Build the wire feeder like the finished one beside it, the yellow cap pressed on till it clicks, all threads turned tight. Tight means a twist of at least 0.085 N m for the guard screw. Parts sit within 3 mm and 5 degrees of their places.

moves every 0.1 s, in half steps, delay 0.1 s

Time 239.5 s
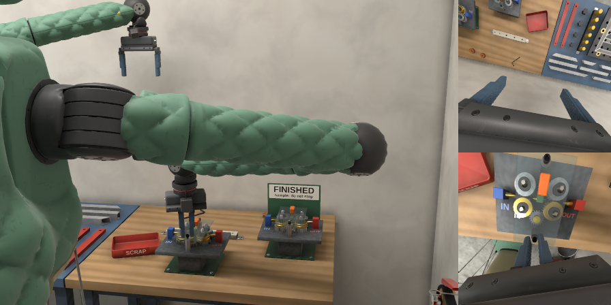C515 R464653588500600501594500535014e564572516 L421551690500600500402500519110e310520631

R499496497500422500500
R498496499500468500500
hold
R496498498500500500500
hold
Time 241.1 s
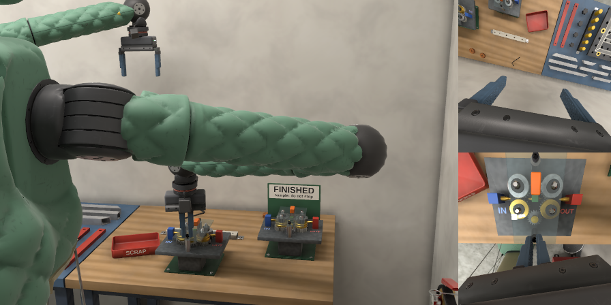C515 R464653588500600500598500482009e563575515 L421551690500600500402500519110e310520631

R498496499502614501500
R498496499502614501500
R498496499500614500500
R498496499500616500500
R498496499500614500500e495516502
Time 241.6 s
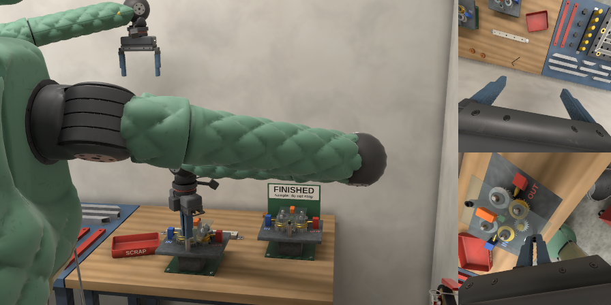C515 R464653588500600500536500407009e563579513 L420551690500600500402500519110e310520631

R498496499500616500500
R499496497500614500500
R499496497500614500500e496516500
R499496497500616500500
R499496497500614500500
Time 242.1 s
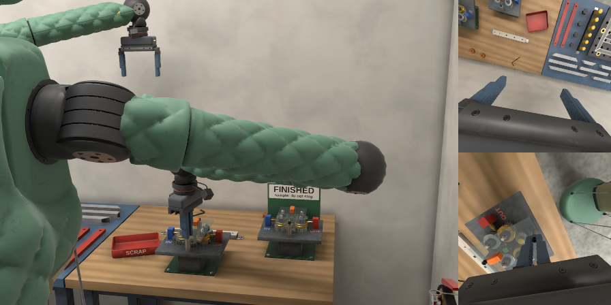C515 R464653588500600500438500422009e563583512 L420551690500600500402500519110e310520631

R499496497500612500500
R497496497500616500500e495516502
R496496498500614500500
R496496498500614500500
R496496498500614500500
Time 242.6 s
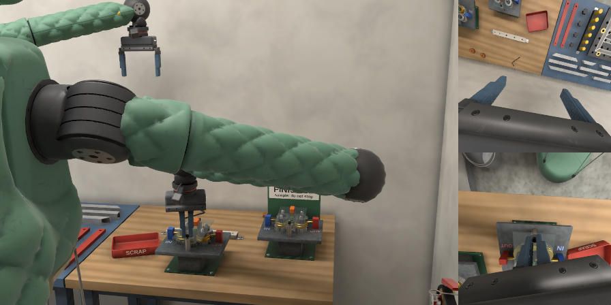C515 R464654588500600500401500512009e562587510 L421551690500600500402500519110e310520631

R496496498500614500500
R496496498500612500500e493520501
R496496498502616501500
R496496498502614501500
R496496498502616501500e492522499
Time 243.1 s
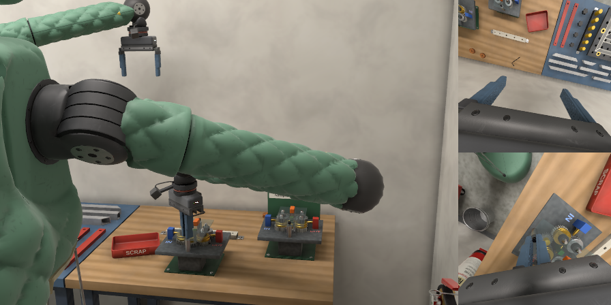C515 R464654588501600500460500592009e560592508 L421551690500600500402500519110e310520631

R496496498500612500500
R496496498502612501500
R496496498502578501500
hold
R496496498500508500500
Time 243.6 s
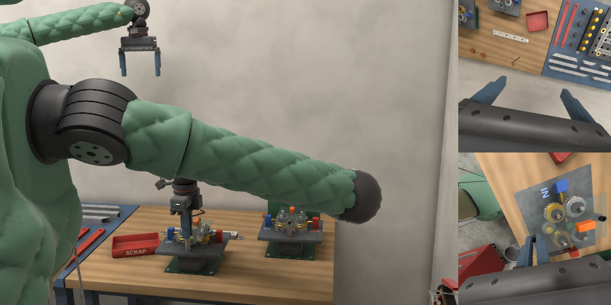C515 R464654588501600500533499594009e559596507 L420551690500600500402500519110e310520631

hold
hold
R496496498500498500510
R496496498500498500506
hold
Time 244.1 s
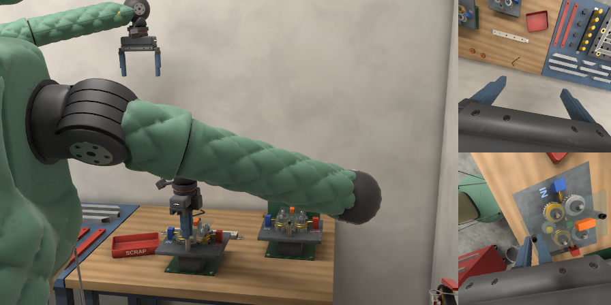C515 R464653588501600500533500594015e559597507 L421551690500600500402500519110e310520631

hold
R497498497500498500500
R499498497500464500500e501490509
R499498497500420500500
R500496500500392500500
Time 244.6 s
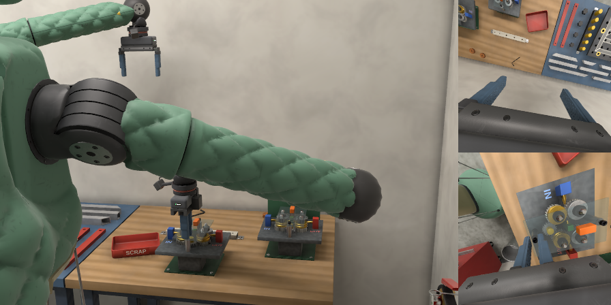C515 R464654588500600500507500600015e560594507 L421551690500600500402500519110e310520631

R498498499500386500500
R498496499500384500500e502480516
R496496498500384500500
R496496498500384500500
R496498498500386500500
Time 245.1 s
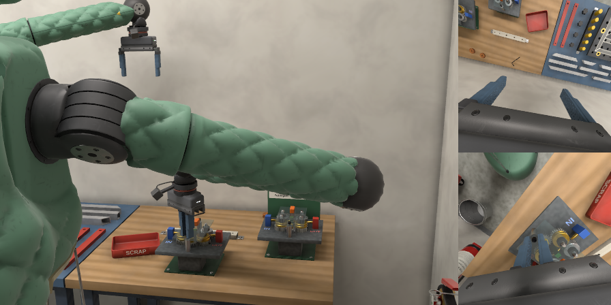C515 R464654588500600500418500558015e561589509 L420551690500600500402500519110e310520631

R499496497501384498500e502482516
R499496497501384498500
R499496497500384500500
R496498498500386500500
R496496498501384498500e500484515
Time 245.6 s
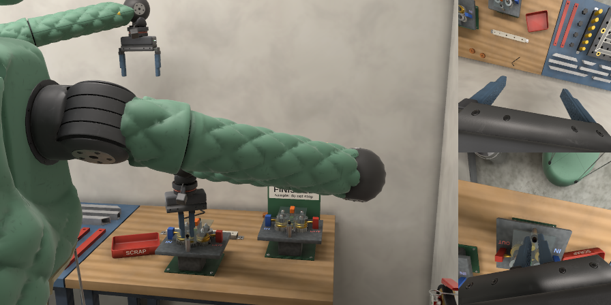C515 R464653588500600501409500459015e562585511 L421551690500600500402500519110e310520631

R497498497501386498500
R498496499500388500500
R498498499498386499500
R499496497501386498500
R497496497501384498500e500482515
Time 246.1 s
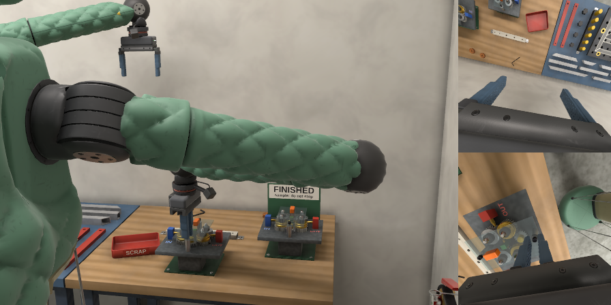C515 R464654588500600500487500401015e563581513 L421551690500600500402500519110e310520631

R497496497500384500500
R498496499500386500500
R498498499500384500500
R497498497501384498500
R497496497501386498500e498484516
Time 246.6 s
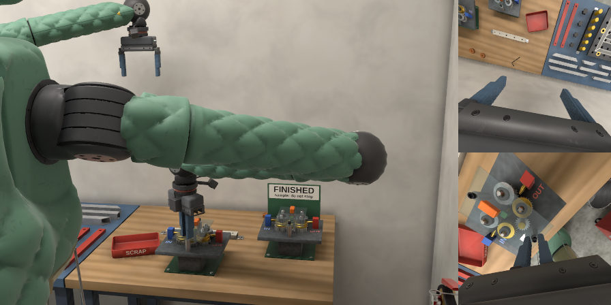C515 R464654588500600500578500438015e563577514 L420551690500600500402500519110e310520631

R497496497501384498500
R498496499500386500500
R499498497498388499500
R498496499500386500500
R497498497500388500500e498484514
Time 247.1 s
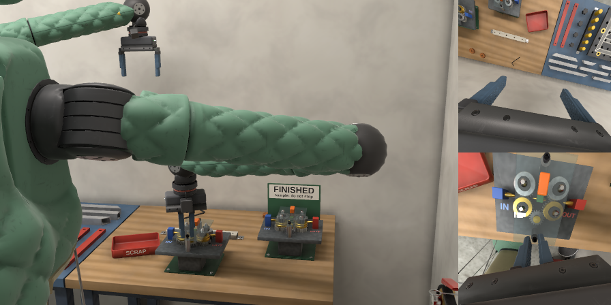C515 R464653588500600500594500535015e564573516 L420551690500600500402500519110e310520631

R497498497500420500500
hold
hold
R498496499500500500500
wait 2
R496498498501500498485
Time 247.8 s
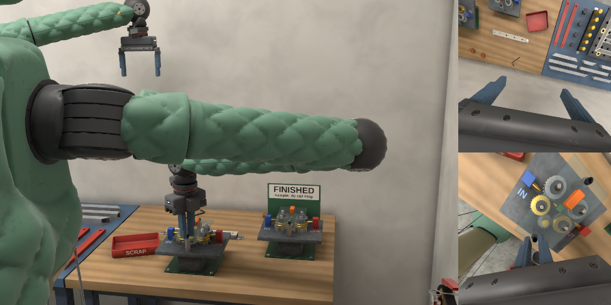C515 R464653588500600500576500565015e564571517 L421551690500600500402500519110e310520631

hold
hold
hold
R497498497500504500500
R497498497500538500500
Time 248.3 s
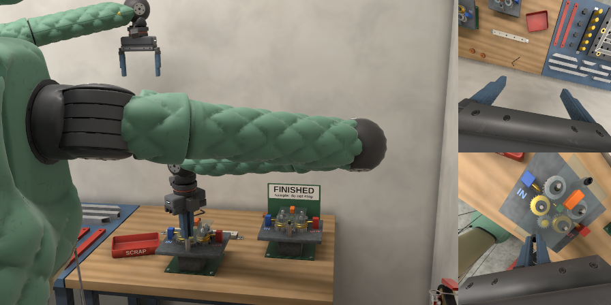C515 R464654588501600500576499564008e564571517 L421551690500600500402500519110e310520631

R496498498499580502500
R496498498501606503500
R496498498502616501500
R498498499500616500500e497512503
R498498499500614500500
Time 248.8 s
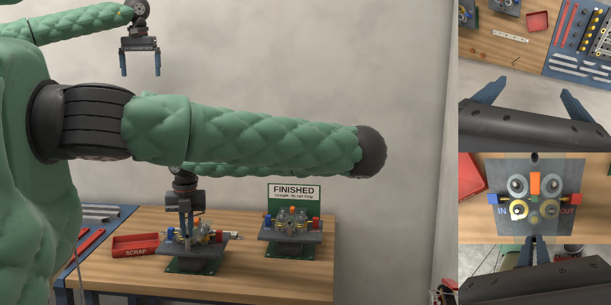C515 R464654588500600500598500482008e563574515 L421551690500600500402500519110e310520631

R498498499500614500500
R498498499500612500500
R498498499500616500500
R498498499500616500500
R498498499500616500500e498516499
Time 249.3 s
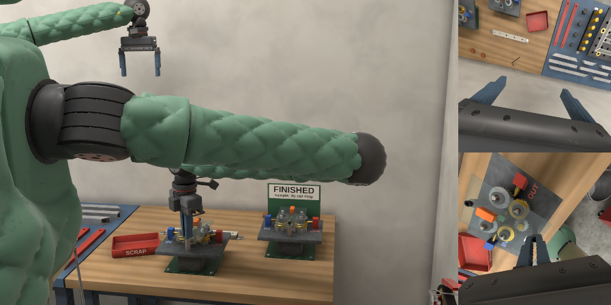C515 R464654588500600500535500406008e563579514 L420551690500600500402500519110e310520631

R498498499500614500500
R498498499500614500500
R498498499500614500500
R499498497500614500500e496516500
R499498497500616500500
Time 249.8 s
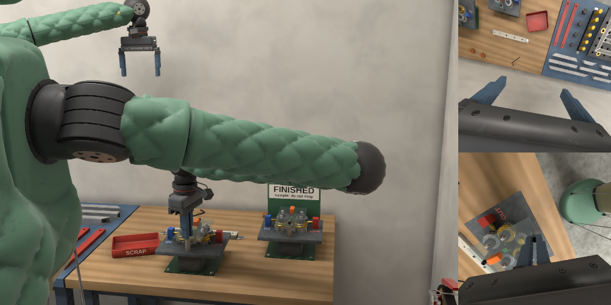C515 R464654588500600500438500422008e562583512 L420551690500600500402500519110e310520631

R497498497500614500500
R496498498500614500500
R496498498500614500500e492520503
R496498498500616500500
R496498498500612500500
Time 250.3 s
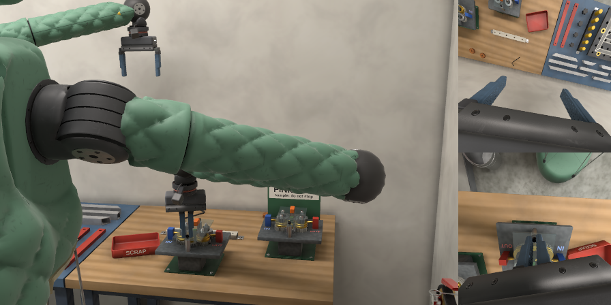C515 R464654588500600500401500513008e562587510 L421551690500600500402500519110e310520631

R496498498500612500500
R496498498500616500500e496518498
R496498498500616500500
R496498498500614500500
R496498498502614501500
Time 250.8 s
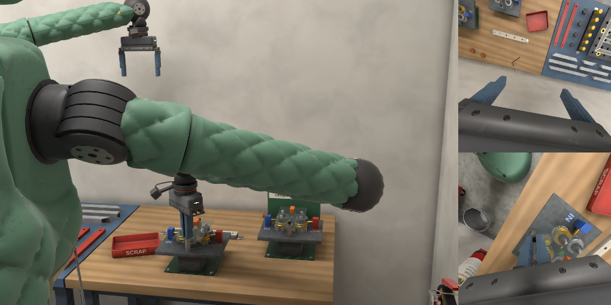C515 R464654588500600500459500591008e561592508 L421551690500600500402500519110e310520631

R496498498502614501500e493522497
R496498498502612501500
R496498498500578500500
R496498498500536500500
hold
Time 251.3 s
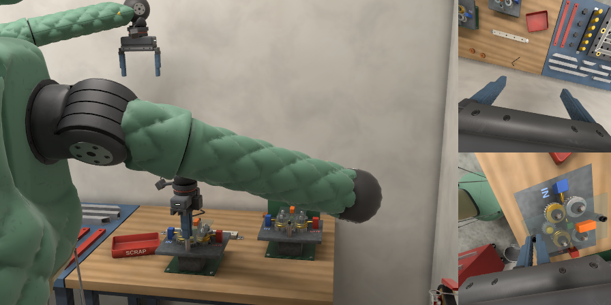C515 R464654588500600500533500594008e559596507 L420551690500600500402500519110e310520631

hold
R496496498500500500510
R496496498500500500506
hold
hold
hold
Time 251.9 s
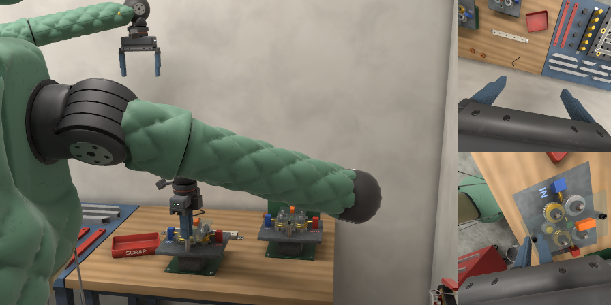C515 R464654588500600500534500594014e559596507 L420551690500600500402500519110e310520631

R499490497
R499482497
R499484497
hold
hold
R496496498500456500486
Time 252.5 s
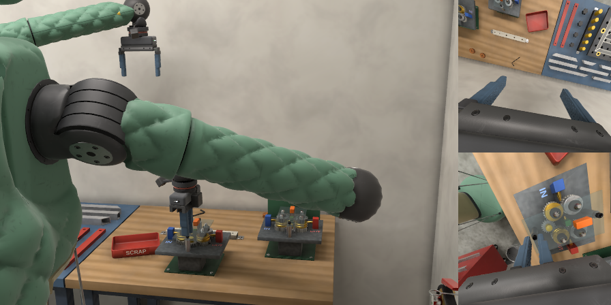C515 R464652588500600500534500594014e560595507 L421551690500600500402500519110e310520631

R496496498500410500500e503484514
R498496499500388500500
R498496499500390500500
R498496499500388500500
R498498499500390500500e501484513
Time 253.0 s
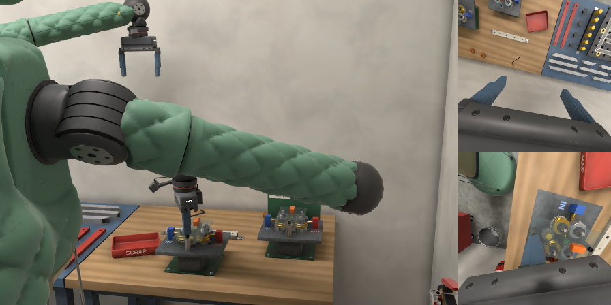C515 R464651588500600500456500590000e561591509 L420551690500600500402500519110e310520631

R498498499501388498500
R496498498501390498500
R496496498500388500500
R498496499500388500500e501482513
R499496497500388500500
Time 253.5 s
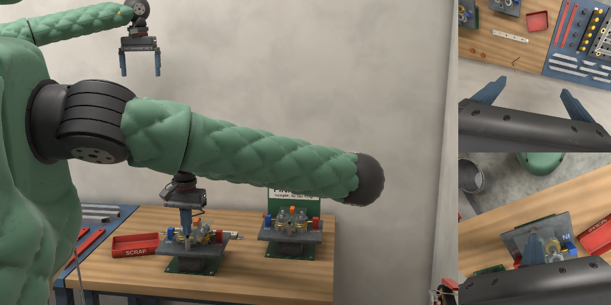C515 R464651588500600500401500511000e562586510 L421551690500600500402500519110e310520631

R497496497500390500500
R497498497500390500500
R496498498501388498500e500486515
R498498499501388498500
R498496499501388498500
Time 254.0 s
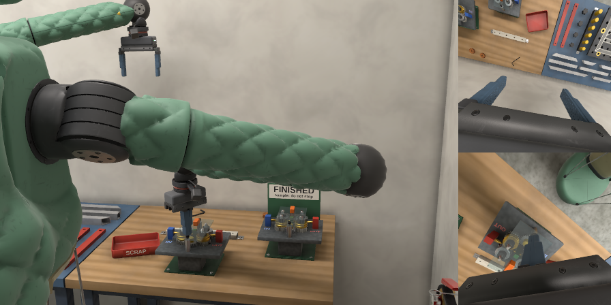C515 R464652588500600501436501423000e563582512 L421551690500600500402500519110e310520631

R499496497498388499500
R497496497498390499500
R497496497500388500500e498484514
R497498497502390501500
R499498497501388498500
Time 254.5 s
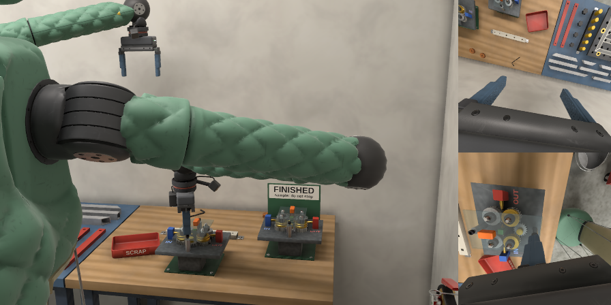C515 R464651588500600500531500405000e563578513 L421551690500600500402500519110e310520631

R499498497501388498500
R498496499500390500500
R498496499500388500500e498484514
R496496498500388500500
R497496497501388498500
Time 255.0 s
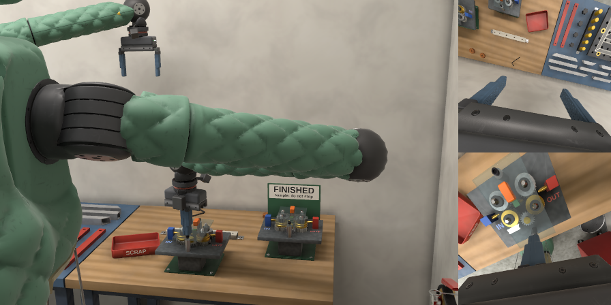C515 R464652588500600500597500475000e564574515 L421551690500600500402500519110e310520631

R497498497500390500500
R499498497500398500500
R498504499500434500500e497492514
R496512498
R496520498
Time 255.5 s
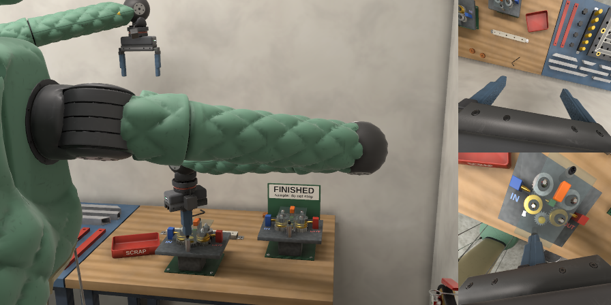C515 R464652588500600500586500551000e564572516 L421551690500600500402500519110e310520631

R498528499500508500500
R499532497500544500500
R498532499500584500500
R498532499499606502500
R498532499499612502500
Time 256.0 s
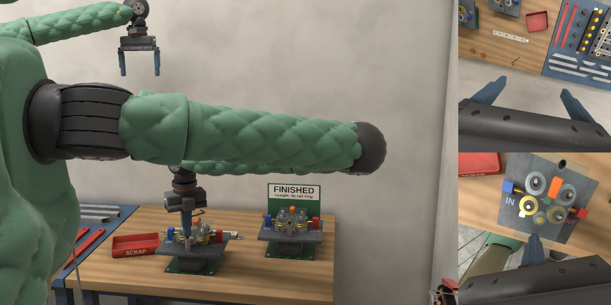C515 R464653588501600501599499515000e563574515 L420551690500600500402500519110e311520631

R498532499499612502500e493528501
R499532497500612500500e492526503
R499532497500612500500
R499532497500614500500
R499532497499614502500
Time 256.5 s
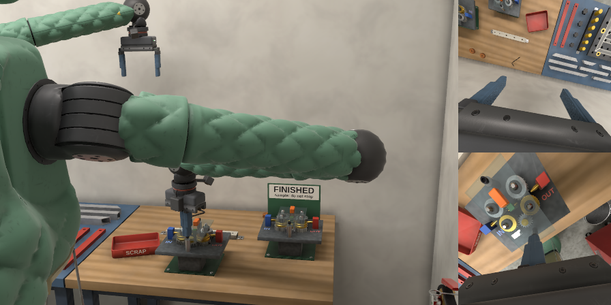C515 R464653588500600501568500427000e563578514 L420551690500600500402500519110e311520631

R499532497499616502500
R499532497499614502500e491528501
R499532497500614500500
R497532497500614500500
R497532497500614500500
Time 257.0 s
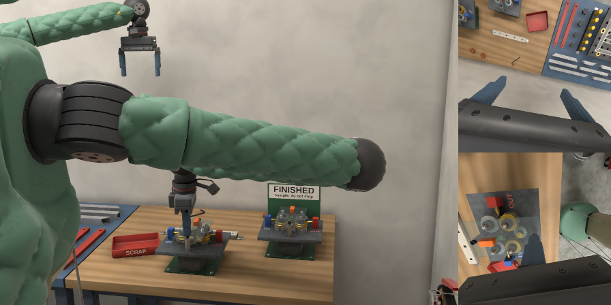C515 R464653588500600501475501403000e563582512 L420551690500600500402500519110e311520631

R496530498499614502500
R496530498499612502500e492530499
R496530498499614502500e492528499
R496530498500612500500e489532500
R496530498500612500500e491534496 L496498498
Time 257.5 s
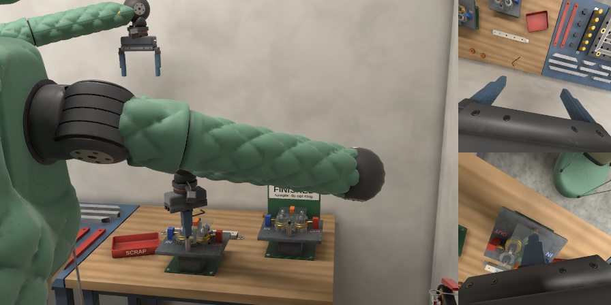C515 R464653588500600500405500468000e562587511 L421551690500600500402500519110e311520631

R496530498502614501500e491532494
R496530498501614503500
R496530498501612503500
R496530498499612502500
R494530500500614500500
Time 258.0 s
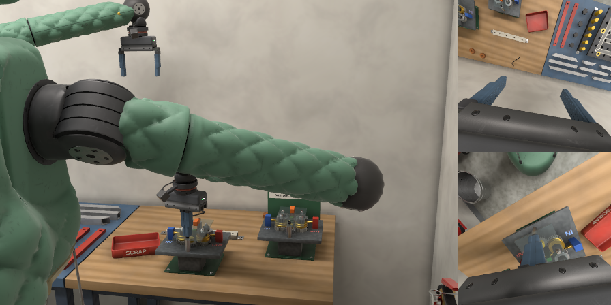C515 R464653588500600500421500561000e561592508 L421551690500600500402500519110e311520631

R494530500502614501500e486534497
R496530500502610501500e490530494
R497530501502586501500e492526493
R496530500500554500500
R496530500500528500500
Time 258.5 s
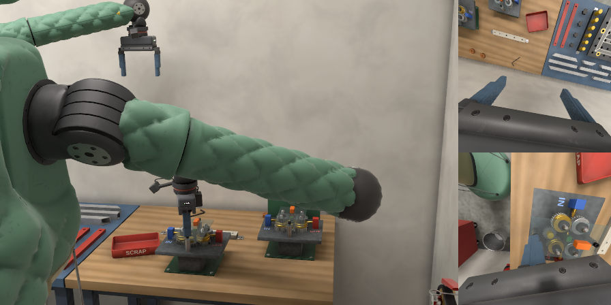C515 R464653588500600500494500600000e559596507 L420551690500600500402500519110e311520631

hold
hold
R497496501
R496466500
R496460500
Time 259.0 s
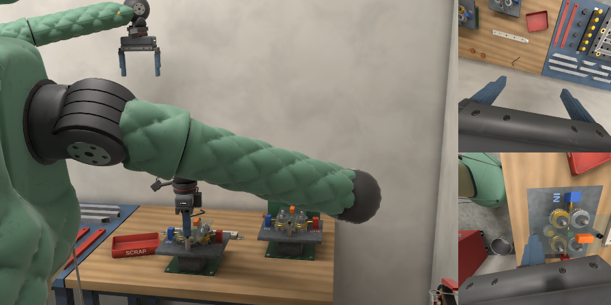C515 R464652588500600499501501600000e559596507 L420552690500600500402500519110e311520631

hold
hold
hold
hold
hold
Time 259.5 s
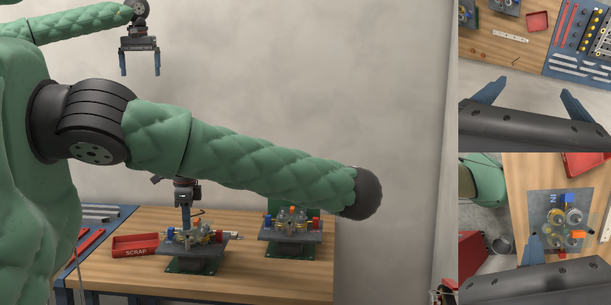C515 R464647588500600500502500600000e560595507 L420551690500600500402500519110e310520631

hold
R499500502
hold
hold
R497498497
